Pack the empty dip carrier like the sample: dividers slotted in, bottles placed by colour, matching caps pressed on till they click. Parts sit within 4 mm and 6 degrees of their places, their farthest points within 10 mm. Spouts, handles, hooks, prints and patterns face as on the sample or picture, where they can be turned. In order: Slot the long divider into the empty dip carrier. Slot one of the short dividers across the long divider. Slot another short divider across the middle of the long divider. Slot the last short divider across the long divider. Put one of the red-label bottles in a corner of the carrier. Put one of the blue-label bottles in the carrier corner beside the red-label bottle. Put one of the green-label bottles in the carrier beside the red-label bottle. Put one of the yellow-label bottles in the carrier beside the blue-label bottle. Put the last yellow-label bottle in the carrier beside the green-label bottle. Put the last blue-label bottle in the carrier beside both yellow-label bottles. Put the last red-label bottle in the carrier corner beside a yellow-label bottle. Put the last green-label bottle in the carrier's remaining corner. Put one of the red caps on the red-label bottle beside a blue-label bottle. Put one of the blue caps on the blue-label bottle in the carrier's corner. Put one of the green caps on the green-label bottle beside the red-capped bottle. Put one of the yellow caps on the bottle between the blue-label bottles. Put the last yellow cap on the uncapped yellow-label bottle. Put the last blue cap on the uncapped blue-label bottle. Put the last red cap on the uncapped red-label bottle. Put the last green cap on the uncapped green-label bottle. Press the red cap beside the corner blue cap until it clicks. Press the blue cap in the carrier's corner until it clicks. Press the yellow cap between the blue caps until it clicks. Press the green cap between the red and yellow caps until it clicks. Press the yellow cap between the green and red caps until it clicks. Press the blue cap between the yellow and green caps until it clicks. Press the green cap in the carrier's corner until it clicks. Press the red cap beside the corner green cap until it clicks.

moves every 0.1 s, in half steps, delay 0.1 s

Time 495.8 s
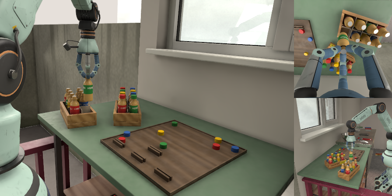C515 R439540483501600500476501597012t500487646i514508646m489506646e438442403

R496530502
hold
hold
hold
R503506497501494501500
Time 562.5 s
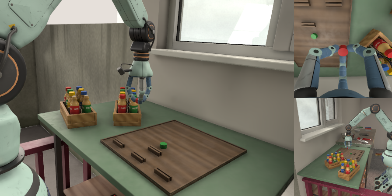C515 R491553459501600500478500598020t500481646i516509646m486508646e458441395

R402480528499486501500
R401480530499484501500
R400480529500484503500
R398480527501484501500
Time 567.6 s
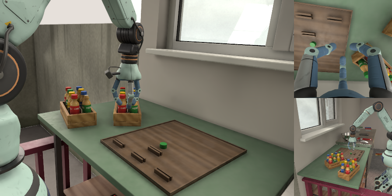C515 R488558448500600500472499596038t500473647i524514646m476513647e456438391

R591524458499512499500
R590528457501512499500
R587538460501512499500
R579550463499510499500
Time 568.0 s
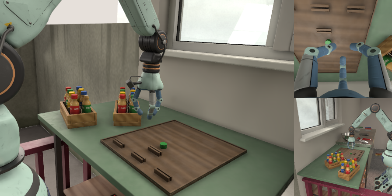C515 R508563439500600501481499598038t500473647i524514646m476513647e465442390

R565566469499508499500
R548576476500506497500
R528568487500504497500
R511552494
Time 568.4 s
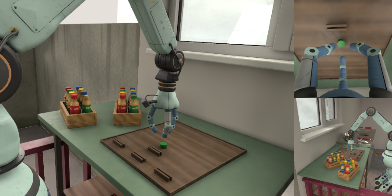C515 R521578433500600500486500599038t500473647i524514646m476513647e476450393

R501528499
hold
hold
hold
R500514500t500506500i497498501m505497500
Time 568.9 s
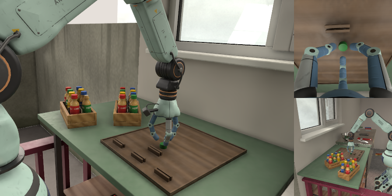C515 R522583432501600500486500599038t500473647i524514646m476513647e480454395

R500528500500502500500
R500526500t500506500i496498501m505497500
R499518499t500506500i495497500m505497500
Rt500506500i495497500m505497500
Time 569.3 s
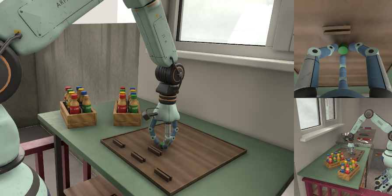C515 R522587432501600500487500599029t500478647i521512647m481511647e481457396

R500502500t500506500i494497500m505497500
Rt500501499i497498499m501500499
Rt500505497i493496496m507496496
Rt500510495i487492493m514493493
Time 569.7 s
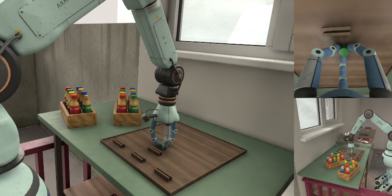C515 R521588432501600500487500599022t500483648i518511648m483509648e481457397

Rt500514493i483490490m518490490
Ri484491491
R500498500m516490491
R500480500
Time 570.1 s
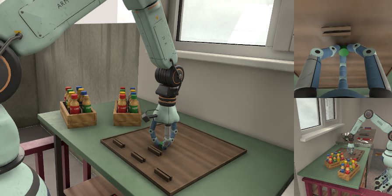C515 R522588432501600500487500599019t500484646i517510646m485509646e481457397

R496456502
R482432511
R467420522
R447424533
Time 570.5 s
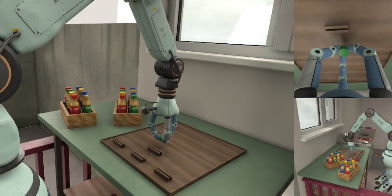C515 R519577434501600500487500599019t500484646i517510646m485509646e475449393

R433438539
R423450547
R419460551
R417466552
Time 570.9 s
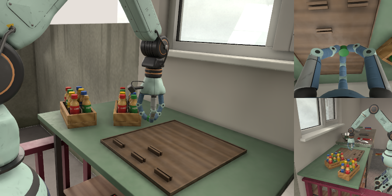C515 R506565442501600500487500599019t500484646i517510646m485509646e466443392

R417468552
R415470550
R417470552
R417470552
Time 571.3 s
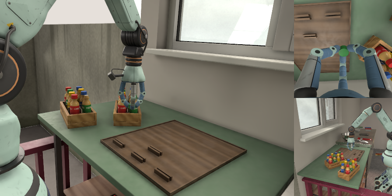C515 R488558453501600500487500599019t500484646i517510646m485509646e457440394

R417470552
R417470552
R414470552
R414472552
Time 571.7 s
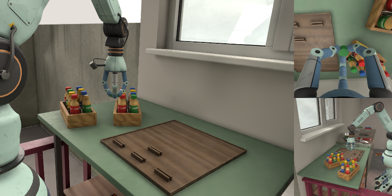C515 R470551464501600500487500599019t500484646i517510646m485509646e449439396

R415474553
R415480553
R418490550
R429512541
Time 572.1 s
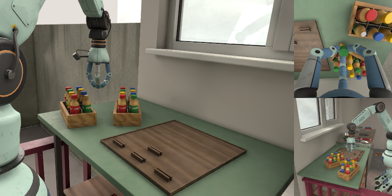C515 R449546477501600500488500599019t500484646i517510646m485509646e440442402

R447530533
R470542519
R486542509
R496528502
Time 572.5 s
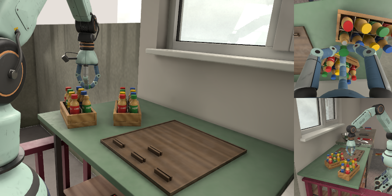C515 R439551483501600500488500599019t500484646i517510646m485509646e438446408

R500510500501500501500
R501500499
hold
hold
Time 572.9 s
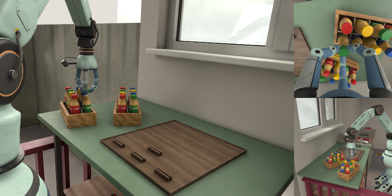C515 R439554483500600501488499599019t500484646i517510646m485509646e438447409

hold
R500508500
R500516497
R500518497
R500518500
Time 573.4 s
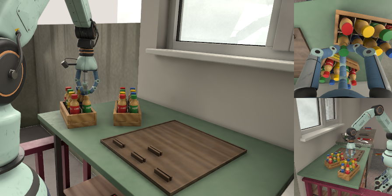C515 R439556483500600501487499599019t500484646i517510646m485509646e438447409

R500516500
R500512500
R500508500
R500506500
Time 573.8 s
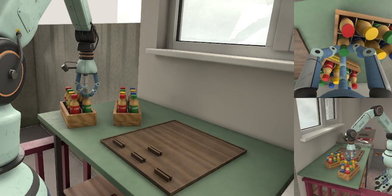C515 R439559483500600501487500599019t500484646i517510646m485509646e438449411

R500504500
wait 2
R500502500t500506498i492495497m509495496
R500500500t500500501i499500500m501500500
Rt500498500i502501500m498501500
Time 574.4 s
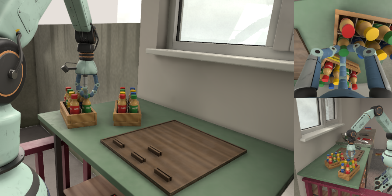C515 R439560483500600501487499599019t500484646i517510646m485509646e438449411

Rt500496500i503502500m496502500
R500500500t500493499i505503499m494503499
R500496500t500493500i505503500m495503500
R500486500t500496500i502501500
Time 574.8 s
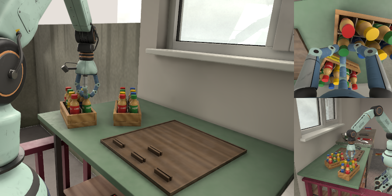C515 R439560483500600501487499599027t500479647i520512646m481510646e438449411

R500480500
R500478500
R500480500
hold
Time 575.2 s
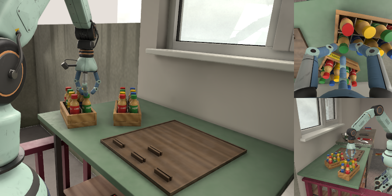C515 R439556483500600501487499599034t500475647i522513646m478512646e438447409

R500496500
hold
hold
R488492511t500505500i496498500m504498500
R476486521
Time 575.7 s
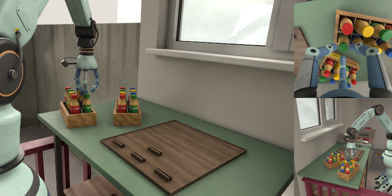C515 R439555483500600501487499599034t500475647i522513646m478512646e438447409

R461490535t500505500i496498500m504498500
R452498545t500505500i496498500m504498500
R448502550t500505500i496498500m504498500
R445502550t500505500i496497500m504498500
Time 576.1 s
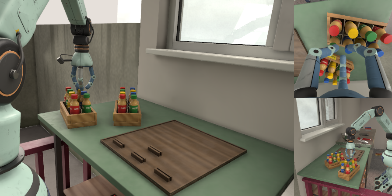C515 R431552490500600501488500599024t500481647i518511646m482510647e434450413

R446500548t500505500i496497500m504497500
R446500548t500505500i496497500m504497500
R446502548t500505500i496498500m504497500
R446502548t500505500i496498500m505498500
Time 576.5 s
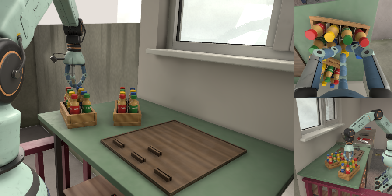C515 R419552501500600500488500599013t500487647i513508647m486508647e428459420

R456506541t500505500i496498500m505498500
R469514529t500505500i496497500m505498500
R484522515t500504500i496497500m505497500
R495528506i495497500m505497500
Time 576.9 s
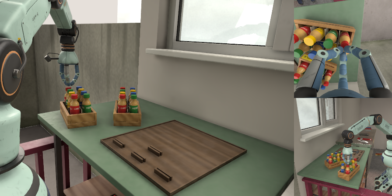C515 R410554509500600500488500599002t500493647i509505647m491505647e422468427

R500534500t500502499i498499499m502498499
R501544499t500512494i486492491m514492491
R501548499t500522486i475486480m525485480
R500542500t500527482i469481472m532481472
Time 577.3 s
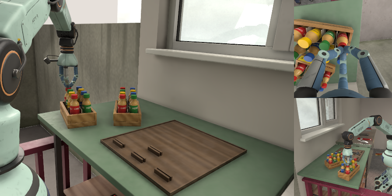C515 R409556510500600502488498599000t500495646i507504647m494505647e422470428

R500514503
R504486504t500525483i470482474m530481473
R527480518
R548484530
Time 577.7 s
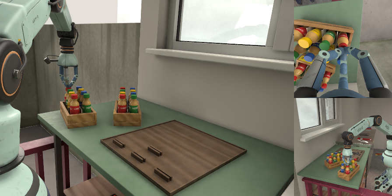C515 R409555511500600500488500599000t500496646i506504646m495505646e422470427

R554498532i470482473
R543508527
R522518514
R507528504
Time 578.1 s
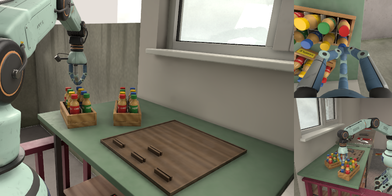C515 R419554517500600500488500599000t500496646i506504646m495505646e426476431

R500532500
R499540499
R499544499
R499540499
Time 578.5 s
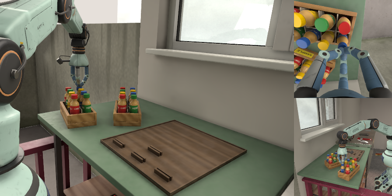C515 R420556517500600502488498599000t500497646i506505646m495505646e426478432

R499514501
R501486496
R513480474
R527482449
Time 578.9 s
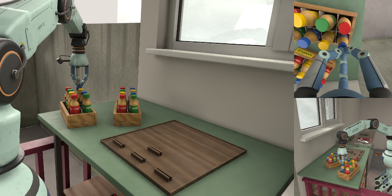C515 R420556517500600500488500599000t500496646i506504646m495505646e426477431

R529494443
R523506456
R511520478
R504528493
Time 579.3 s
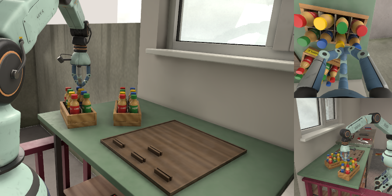C515 R426554507500600501488499599000t500496646i506504646m495505646e430464424

R500532500
R500540500
R500544500
R500540500
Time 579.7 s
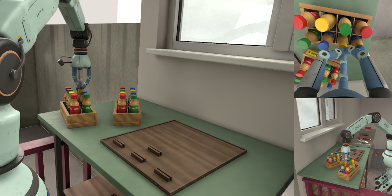C515 R426556506500600502488498599000t500497646i506505646m495505646e431464424

R500514500
R496486499
R472478486
R450482472
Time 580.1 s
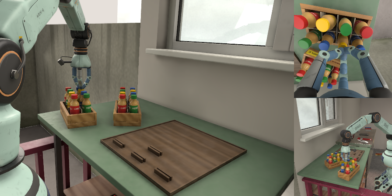C515 R426556506500600501488500599000t500496646i506504646m495505646e431463424

R449496468
R459508477
R478520489
R493528496
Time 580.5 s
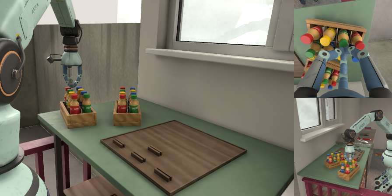C515 R416554500500600501488499599000t500496646i506504646m495505646e427458420

R500532500
R500540500
R501544501
R501540501
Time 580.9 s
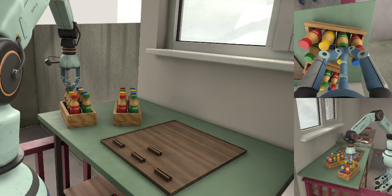C515 R415556499500600502488498599000t500497646i506505646m495505646e426459421

R501514501
R503486497
R515478474
R527482449
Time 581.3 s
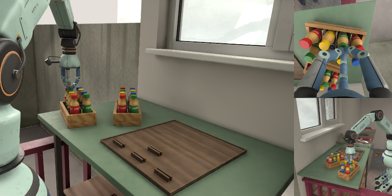C515 R415556499500600500488500599000t500496646i506504646m495505646e426458420

R528496445
R522504458
R511506478499500499500
hold
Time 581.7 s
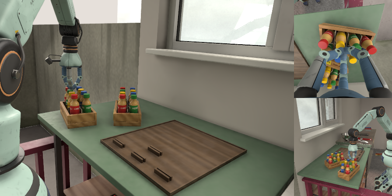C515 R420554489500600501487499599000t500496646i506504646m495505646e430450413

R500500500
Rt500520487i476485481m524484480
R500502500t500513492i483490488m517489488
R500514500t500507496i491495494m509494494
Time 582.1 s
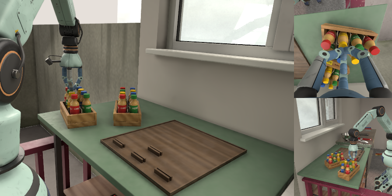C515 R421554488501600500487500599000t500496646i506504646m495505646e430450413

R500526500t500501498i498499498m502498498
R500534500t500501498
R500540500t500506496i492495495m508494495
R501542499t500516491i480488486m520488486
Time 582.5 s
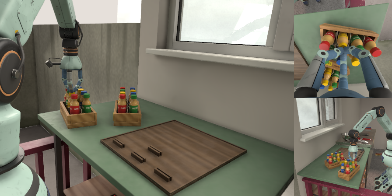C515 R421557488501600501487499599000t500495645i507505645m494505645e430451414

R500538500t500524484i471483475m529482475
R500510500t500524484i471483475m529482475
R504482501i471482476m529481475
R528476517
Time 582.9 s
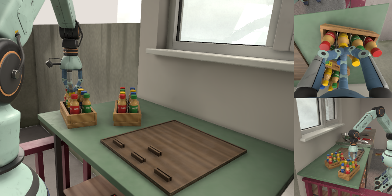C515 R421556488501600500487500599000t500496644i506505644m495505645e430451414

R551482530t500525484i470482475m529480474
R554498529t500525484m529481474
R543508524
R522518514t500525483
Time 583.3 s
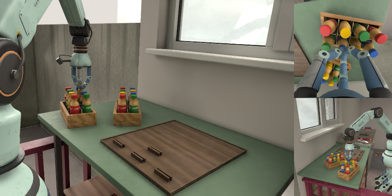C515 R431554493500600500488500599000t500496646i506504646m495505646e433453415

R507528504i470482473
R500534500
R500540497
R500542500
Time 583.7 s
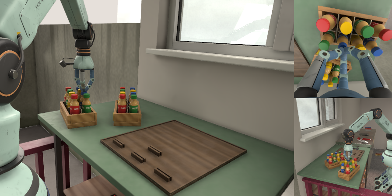C515 R432556495501600501487499599000t500497645i506505646m495505646e434455417

R500540500
R500512500
R502486494
R514478475
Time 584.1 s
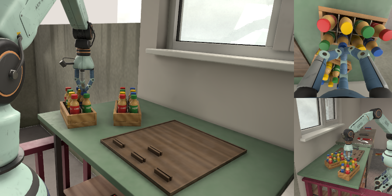C515 R433556495500600500487500599000t500497646i506505646m495505646e434455417

R528482450
R529496446m530480473
R523506459
R511518478
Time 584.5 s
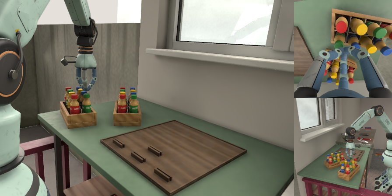C515 R438554485501600501487499599000t500496646i506505646m495505646e437448411

R504528493
R500534500t500525482
R500538500
R499542499
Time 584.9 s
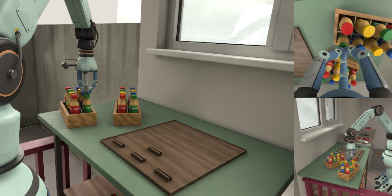C515 R439556484501600501487499599000t500497646i506505646m496505646e438448410

R497538500
R499512501
R496484499
R472478486
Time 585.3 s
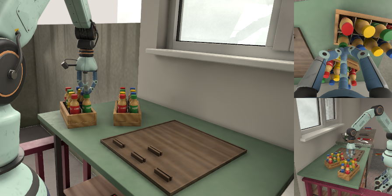C515 R439556483501600500487500599000t500496646i506504646m496505646e438448410

R449482473
R446496471
R458508478
R478520489
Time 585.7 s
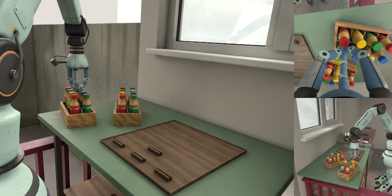C515 R429554479501600501487499599000t500497646i506505646m496505646e434444406

R493528496
R499534499
R499542499
R500544500
